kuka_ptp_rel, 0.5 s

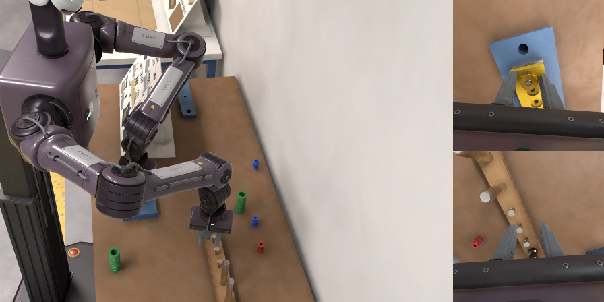R joints 105 39 -122 96 -66 9 56, 500 -213 151, 0 0 -100, -100 0 0, 34. L joints 84 8 -113 119 -71 -17 106, 256 2 81, 0 0 -100, -100 6 0, 34. Torso joints 854. Base. Camera 515 -1118 1401, 0 71 -70, 99 8 8

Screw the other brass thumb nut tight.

R: PTP_REL {A1 0.12, A2 0.05, A3 0.04, A4 0.03, A5 -0.11, A6 0.09, A7 -0.03}
L: PTP_REL {A1 4.20, A2 -2.27, A3 -3.35, A4 0.49, A5 4.21, A6 2.26, A7 -34.91}
L: GRIP(0.1)
SET_torso({t1 -1.1})
